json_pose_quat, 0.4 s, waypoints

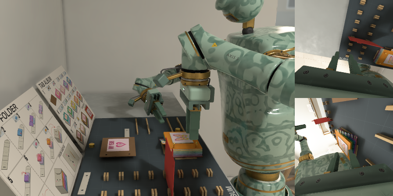R 384 -126 873, -35 82 -44, 14 -42 -90, 30. L 368 346 999, 0 -1 -100, 0 -100 1, 30. Base. Camera 522 999 1266, -7 -96 -26, -100 7 0
{"right": {"position": [0.384, -0.126, 0.873], "rotation": [0.515, -0.834, -0.158, 0.115], "gripper": 0.030}, "left": {"position": [0.368, 0.346, 0.999], "rotation": [0.004, 1.000, 0.002, 0.002], "gripper": 0.030}, "base": [0.000, 0.000, 0.000]}

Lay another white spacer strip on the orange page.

{"right": {"position": [0.421, -0.133, 0.869], "rotation": [0.393, -0.851, -0.336, 0.091]}, "left": {"position": [0.369, 0.346, 0.999]}, "base": [0.000, 0.000, -0.001]}
